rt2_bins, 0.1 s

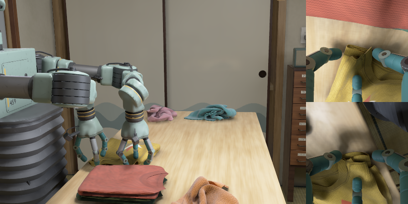R 347 37 850, 7 13 -99, -52 85 8, 57, tips 0 -36 146, 31 18 147, -31 19 147. L 498 27 850, -3 14 -99, -71 -70 -7, 57, tips 0 37 147, 31 -18 147, -31 -18 147. Base. Camera 796 -1118 1290, -20 96 -20, 98 19 -3

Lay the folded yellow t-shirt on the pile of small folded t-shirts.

0 128 128 128 127 128 128 153 128 128 128 128 128 128 128 128 128 128 128 128 128 128 128 153 128 128 128 128 128 128 128 128 128 128 128 128
